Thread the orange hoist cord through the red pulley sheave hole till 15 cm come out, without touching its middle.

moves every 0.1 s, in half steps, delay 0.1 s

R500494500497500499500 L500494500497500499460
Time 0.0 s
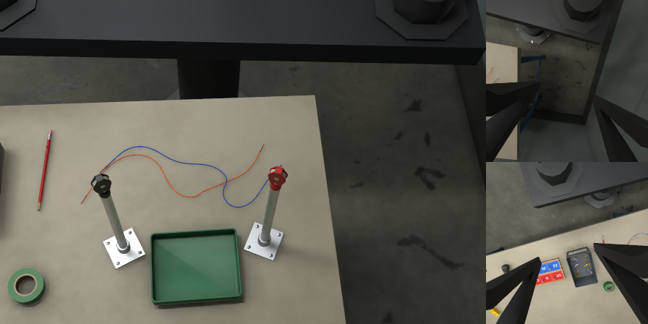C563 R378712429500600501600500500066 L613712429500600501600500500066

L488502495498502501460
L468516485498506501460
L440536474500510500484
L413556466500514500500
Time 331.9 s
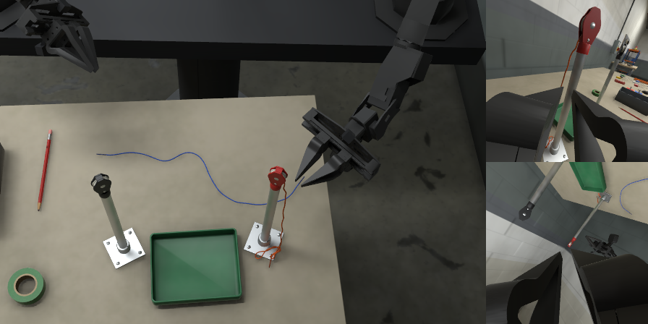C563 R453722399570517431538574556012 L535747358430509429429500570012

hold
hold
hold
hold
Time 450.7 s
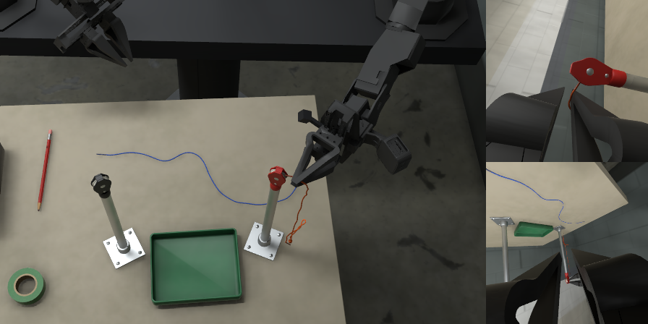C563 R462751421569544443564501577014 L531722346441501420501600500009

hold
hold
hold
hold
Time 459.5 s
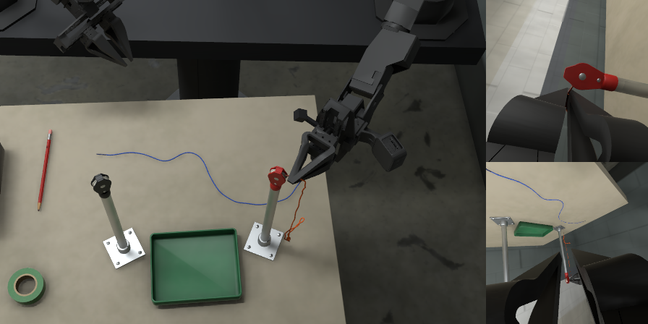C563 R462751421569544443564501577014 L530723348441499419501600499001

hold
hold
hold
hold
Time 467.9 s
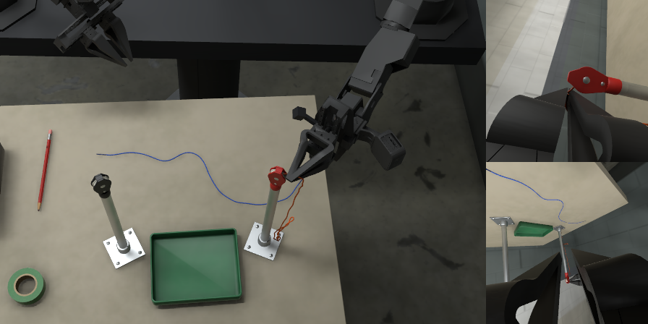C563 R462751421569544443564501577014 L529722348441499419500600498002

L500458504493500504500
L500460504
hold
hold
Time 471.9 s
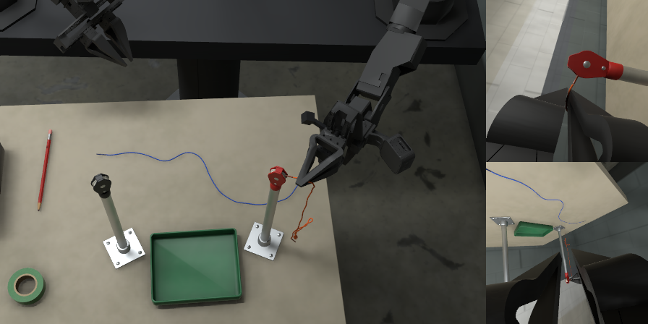C563 R462751421569544443564501577014 L533723346442499419501600498002

hold
hold
hold
hold
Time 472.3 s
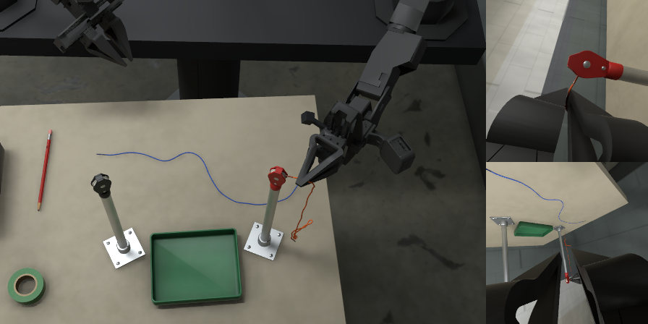C563 R462751421569544443564501577014 L533723346442499419501600498002

hold
hold
hold
hold
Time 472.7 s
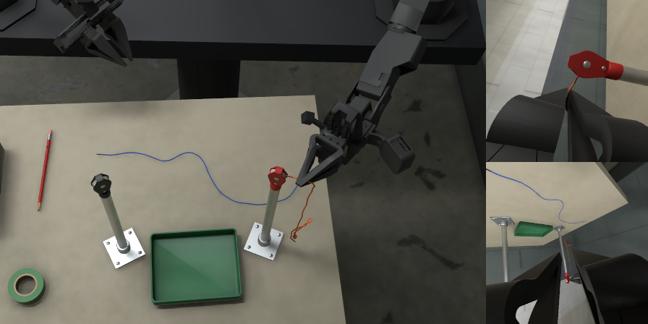C563 R462751421569544443564501577014 L533723346442499419501600498002

hold
hold
hold
hold
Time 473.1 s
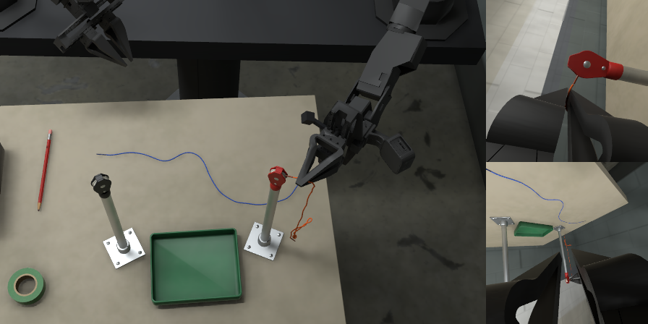C563 R462751421569544443564501577014 L533723347442499419501600498002

hold
hold
hold
hold
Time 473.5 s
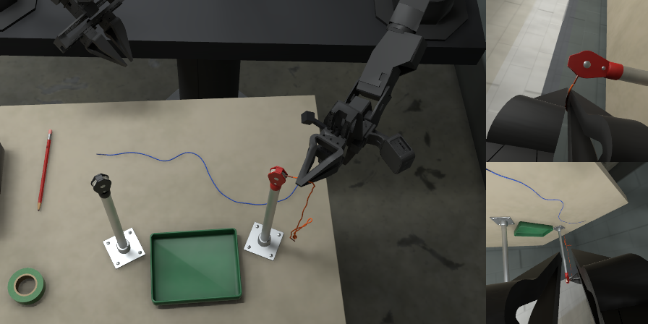C563 R462751421569544443564501577014 L533723347442499419501600498002

hold
hold
hold
hold
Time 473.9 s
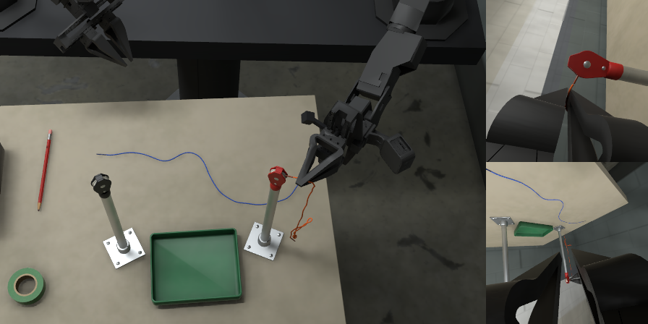C563 R462751421569544443564501577014 L533723347442499419501600498002

hold
hold
hold
hold
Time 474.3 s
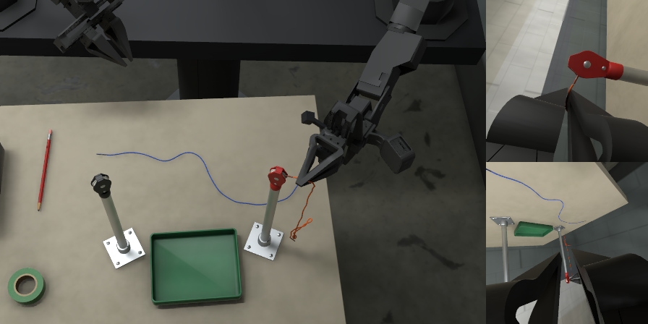C563 R462751421569544443564501577014 L533723347442499419501600498002

hold
hold
hold
hold
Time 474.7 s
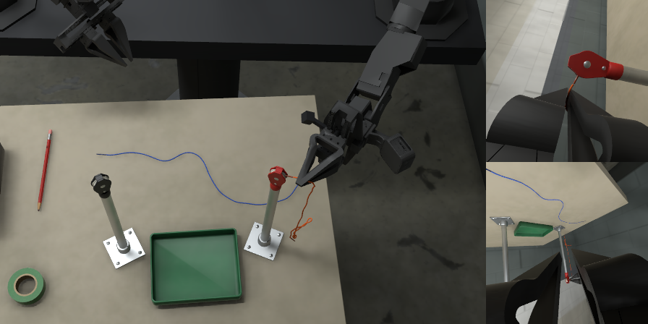C563 R462751421569544443564501577014 L533723347442499419501600498002

hold
hold
hold
hold
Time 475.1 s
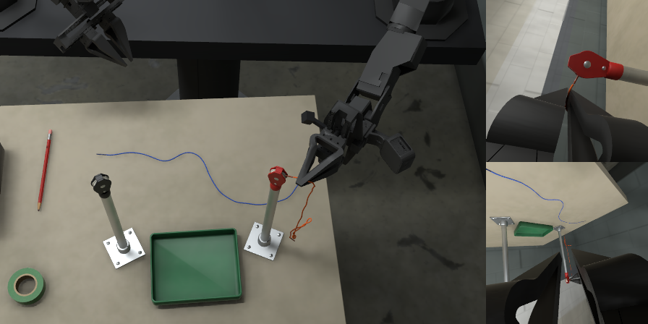C563 R462751421569544443564501577014 L533723347442499419501600498002

hold
hold
hold
hold
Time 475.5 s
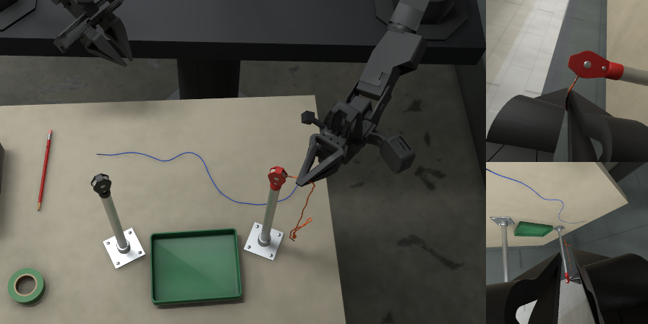C563 R462751421569544443564501577014 L533723347442499419501600498002

hold
hold
hold
hold
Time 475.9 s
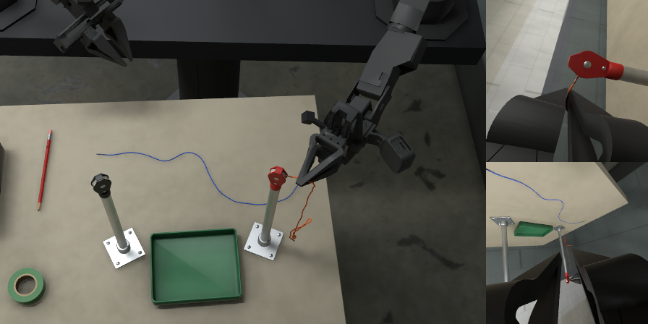C563 R462751421569544443564501577014 L533723347442499419501600498002

hold
hold
L513450504491498505500
L519450502
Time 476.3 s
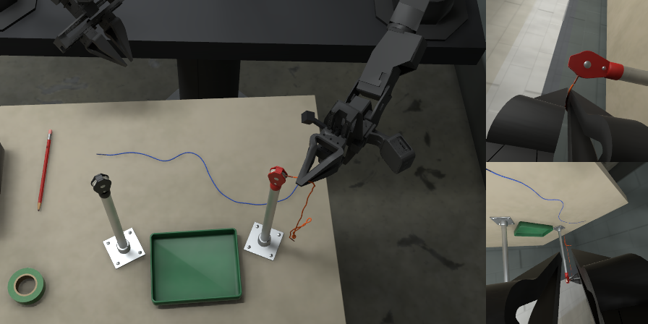C563 R462751421569544443564501577014 L533723347442499419501600498002

L525450496491496505500
L529450494
L530450494490494503500
L534450492
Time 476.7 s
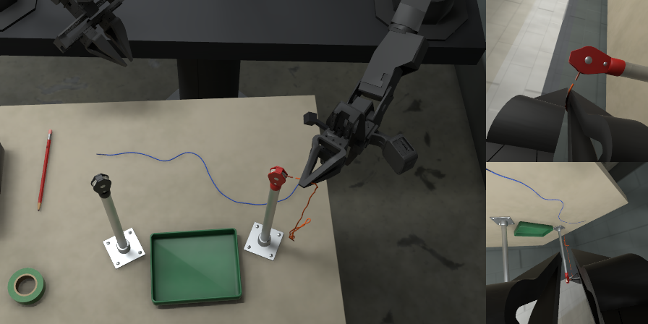C563 R462751421569544443564501577014 L534723346442499418501600498002

L536448491491492505500
L536448491
L530448494491494505500
L523450497
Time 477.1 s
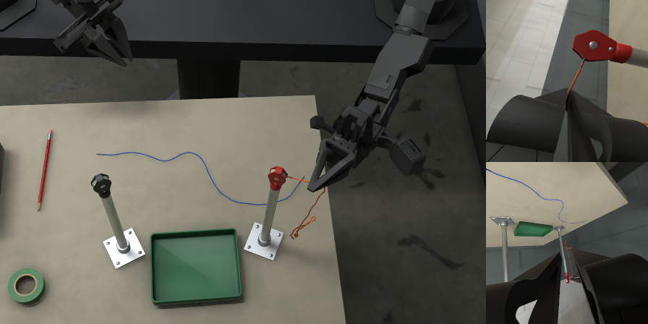C563 R462751421569544443564501577014 L538723344445499417501600498001

hold
hold
hold
hold
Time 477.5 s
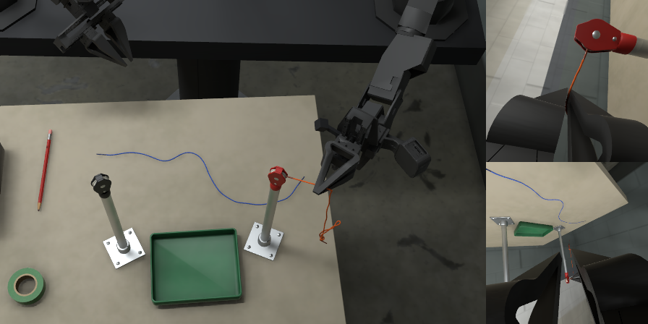C563 R462751421569544443564501577014 L539723343445499416501600497001

hold
hold
hold
hold
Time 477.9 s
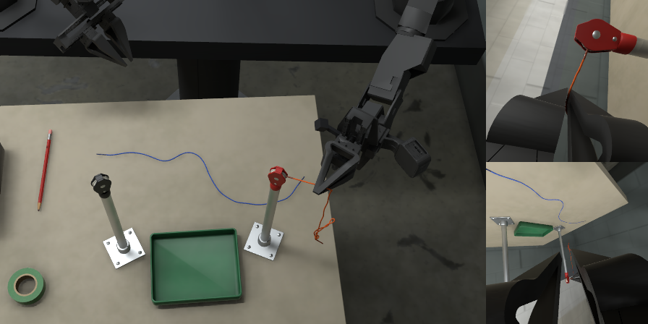C563 R462751421569544443564501577014 L539723343445499416501600497001

hold
hold
L507450505
hold
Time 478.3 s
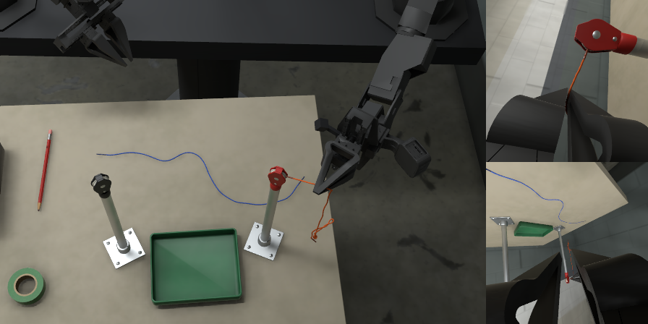C563 R462751421569544443564501577014 L539723343445499416501600497001

hold
hold
hold
hold
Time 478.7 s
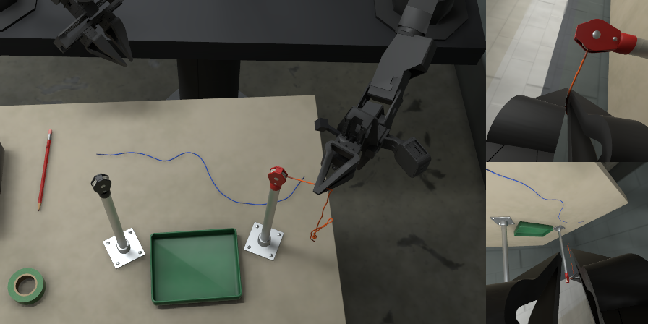C563 R462751421569544443564501577014 L539723343445498416501600497001

hold
hold
hold
hold
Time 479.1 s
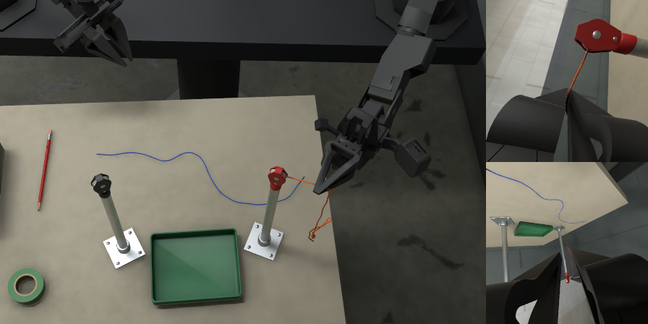C563 R462751421569544443564501577014 L539723343445498416501600497001

hold
hold
hold
hold
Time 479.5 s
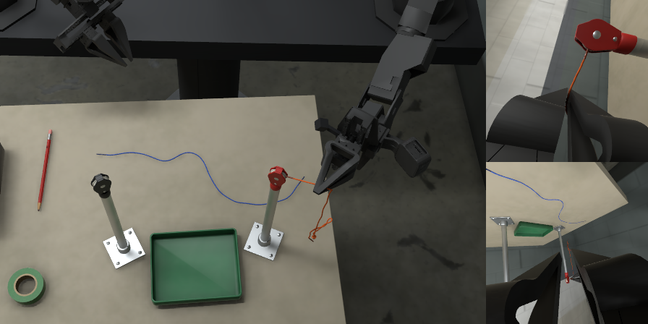C563 R462751421569544443564501577014 L539723343445498416501600497001

hold
hold
hold
hold
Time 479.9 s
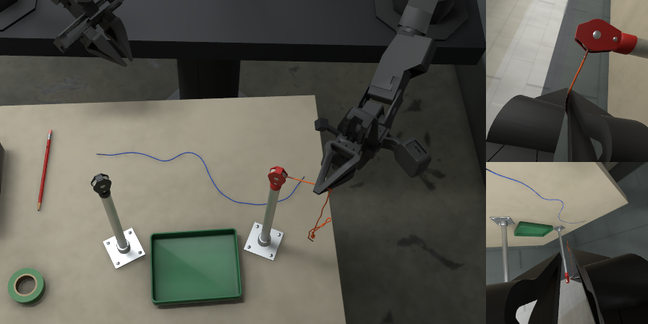C563 R462751421569544443564501577014 L539723343445498416501600497001

hold
hold
hold
hold
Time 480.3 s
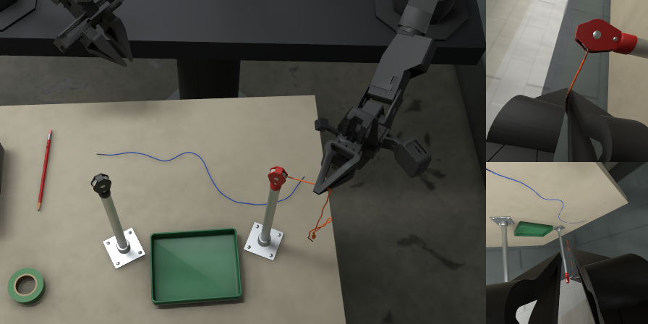C563 R462751421569544443564501577014 L539722343445498416501600497001

hold
hold
hold
hold
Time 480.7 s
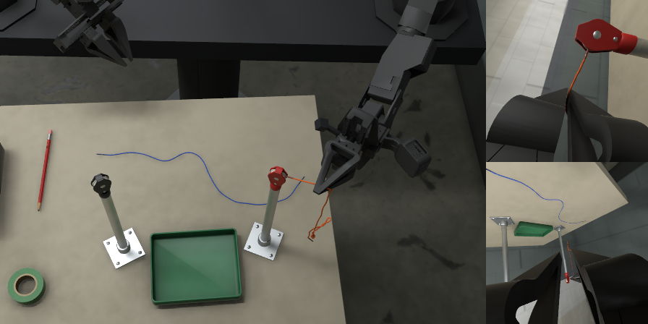C563 R462751421569544443564501577014 L539722343445498416501600497001

hold
hold
hold
hold
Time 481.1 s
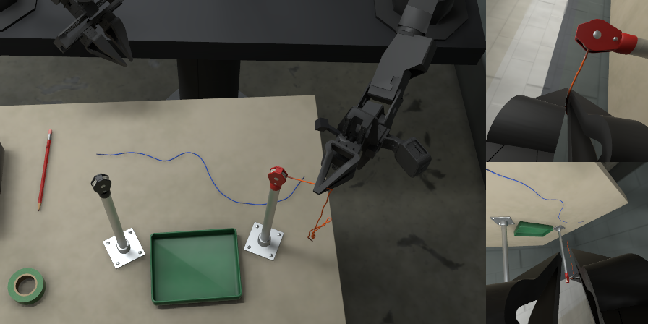C563 R462751421569544443564501577014 L539722343445498416501600497001

hold
hold
hold
hold
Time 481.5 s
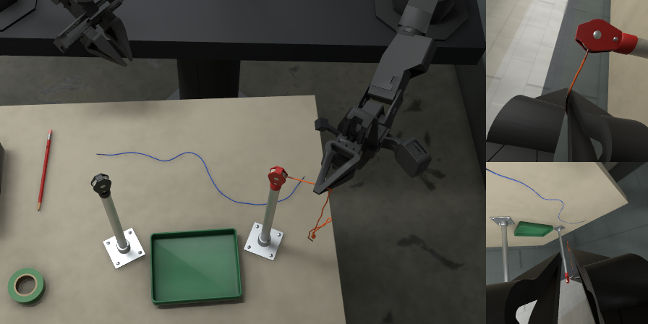C563 R462751421569544443564501577014 L539722343445498416501600497001

hold
hold
hold
hold
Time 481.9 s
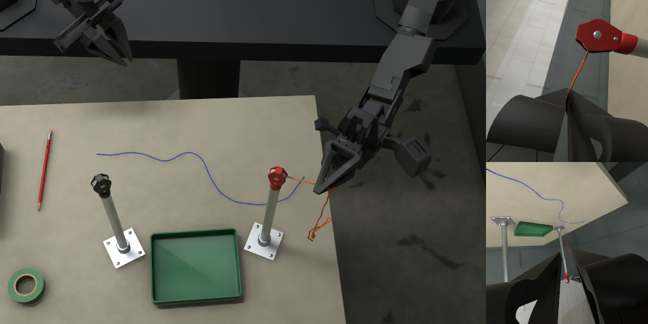C563 R462751421569544443564501577014 L539722343445498416501600497001

hold
hold
hold
hold
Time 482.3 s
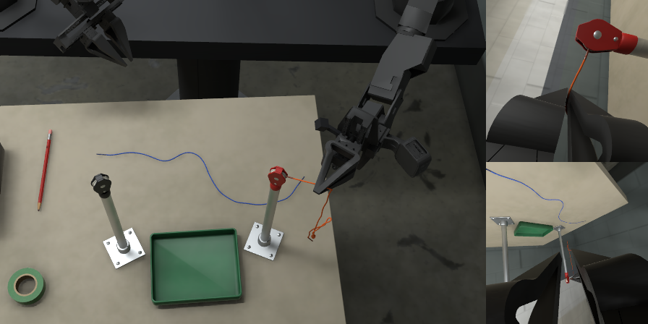C563 R462751421569544443564501577014 L539722343445498416501600497001

hold
hold
hold
hold
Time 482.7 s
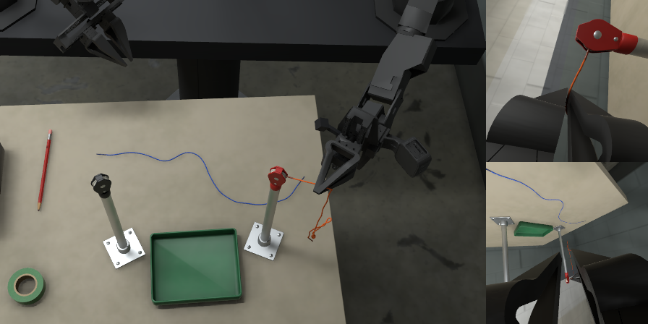C563 R462751421569544443564501577014 L539722343445498416501600497001

hold
hold
hold
hold
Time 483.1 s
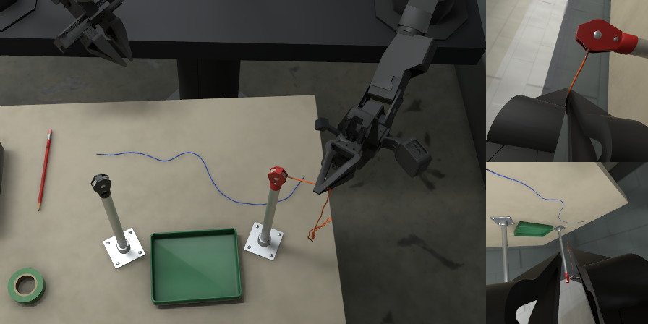C563 R462751421569544443564501577014 L539722343445498416501600497001

L507452505492500502497
hold
hold
L506450504491498505500
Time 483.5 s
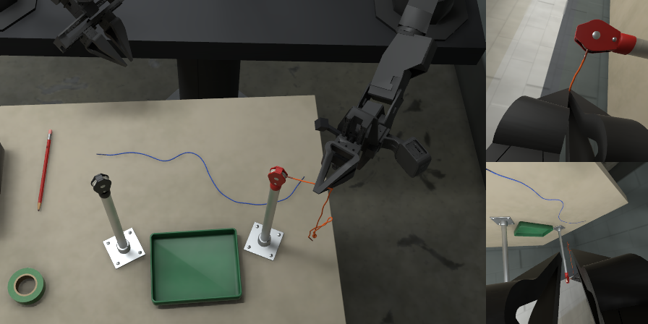C563 R462751421569544443564501577014 L539723343445499416502600498000

hold
hold
hold
hold
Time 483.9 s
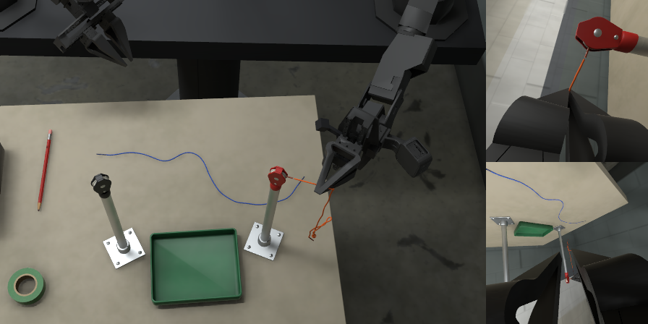C563 R462751421569544443564501577014 L539722343446499416501600498000

hold
hold
L501446506
L497440508
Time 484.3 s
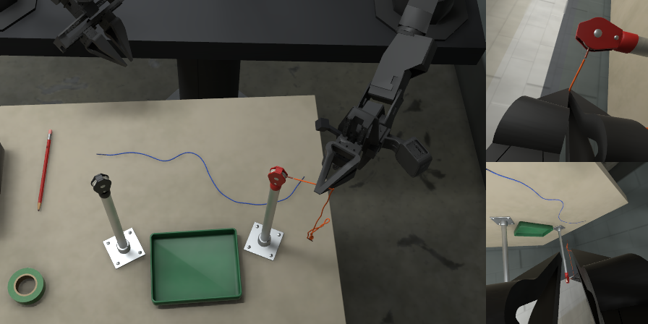C563 R462751421569544443564501577014 L539722343446499416501600498000

L494430510
L491416513489500505500
L487406518
L483402520
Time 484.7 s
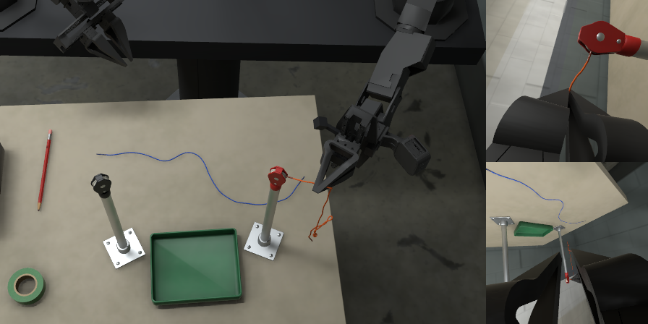C563 R462751421569544443564501577014 L538720344446499416501600498000

L481408521
L485416519
L489422519
hold
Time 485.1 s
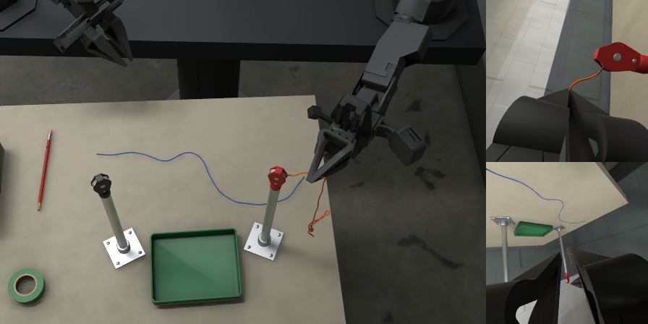C563 R462751421569544443564501577014 L535716345446499416501600498000

L500432513
hold
hold
hold
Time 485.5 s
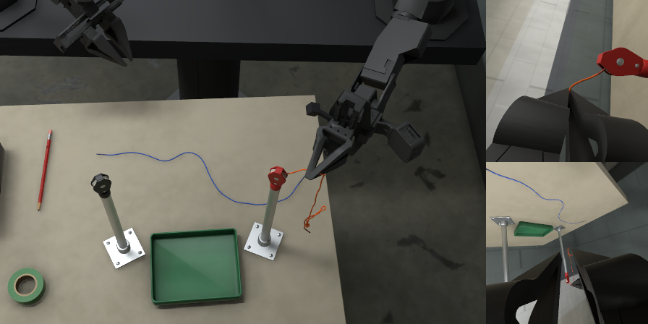C563 R462751421569544443564501577014 L535715346446499416501600498000

hold
hold
L501438511
hold
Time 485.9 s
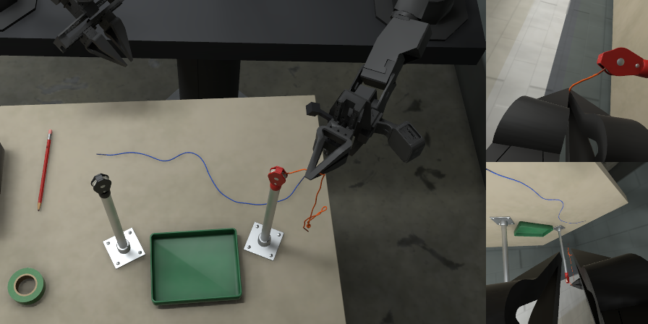C563 R462751421569544443564501577014 L535715346446499416501600498000

hold
hold
hold
hold
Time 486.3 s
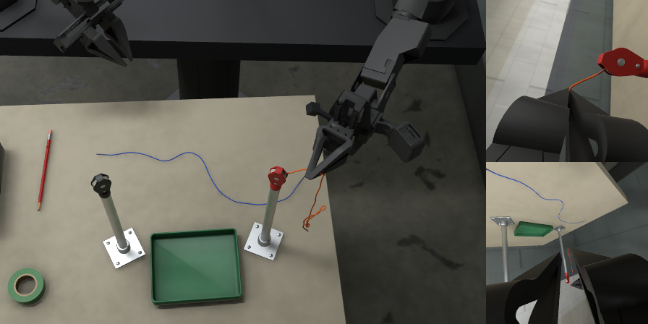C563 R462751421569544443564501577014 L535715346446499416501600498000

hold
hold
hold
hold
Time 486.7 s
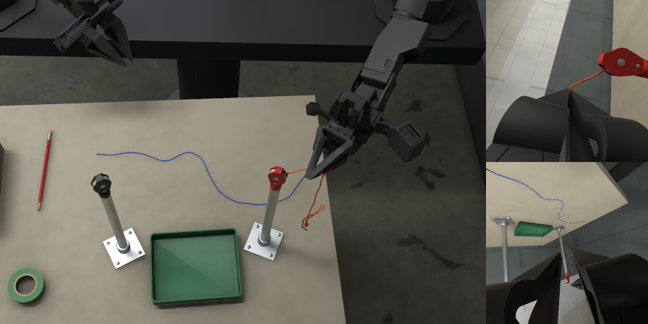C563 R462751421569544443564501577014 L535715346446499416501600498000

hold
L506436508
L512432505488500506500
L517428503486500507500
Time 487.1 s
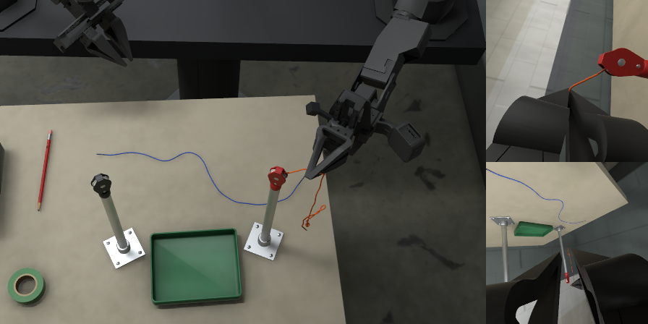C563 R462751421569544443564501577014 L535715346446499416501600498000

L523426502
L527424500484498508500
L529424499484496508500
L530422498
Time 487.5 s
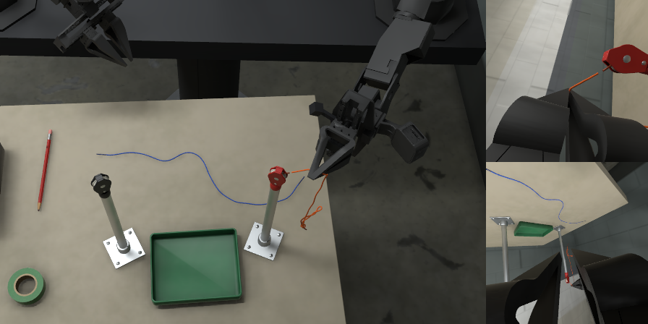C563 R462751421569544443564501577014 L536714345446497416500600497000

L535422498484496508500
L535422498
L532422497484496508500
hold
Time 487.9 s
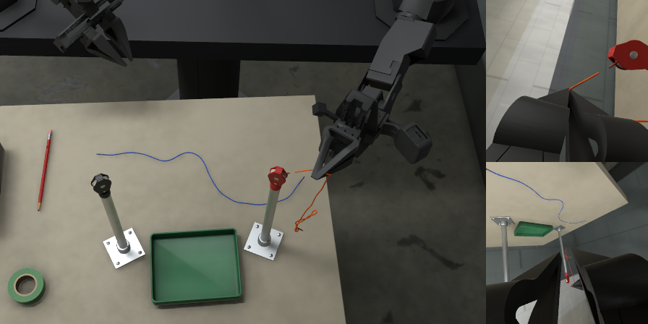C563 R462751421569544443564501577014 L537713344446496416499600495000

hold
hold
hold
L529430499
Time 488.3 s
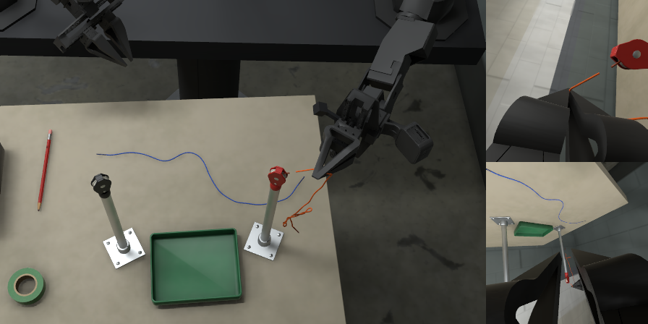C563 R462751421569544443564501577014 L537712344446495416499600495000

hold
hold
hold
hold
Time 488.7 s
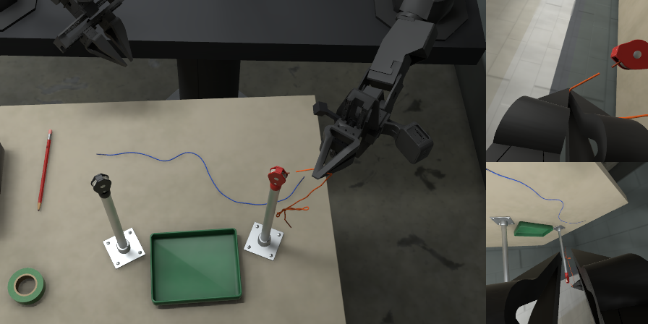C563 R462751421569544443564501577014 L537712344446495416499600495000

hold
hold
hold
hold
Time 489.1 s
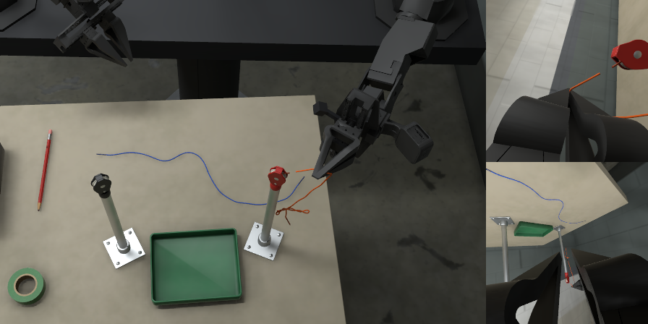C563 R462751421569544443564501577014 L537712344446495416499600495000

hold
hold
hold
hold
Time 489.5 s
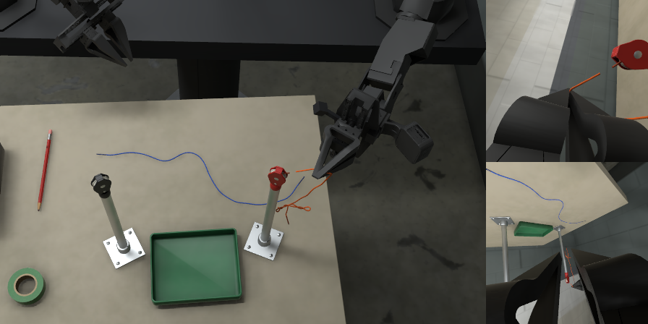C563 R462751421569544443564501577014 L537712344446495416499600495000

hold
hold
hold
hold
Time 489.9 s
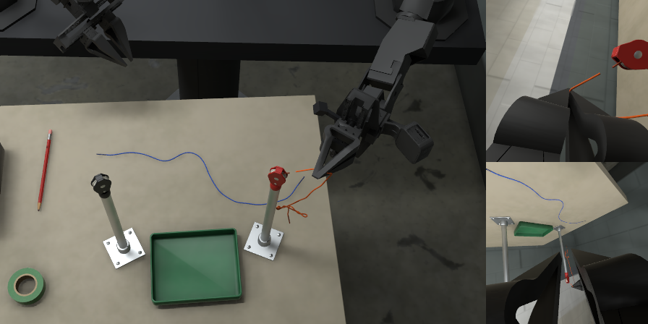C563 R462751421569544443564501577014 L537712344446495416499600495000

hold
hold
hold
hold
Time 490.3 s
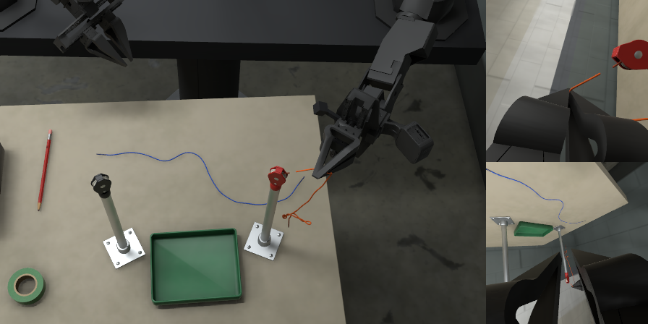C563 R462751421569544443564501577014 L537712344446495416499600495000

hold
hold
hold
hold
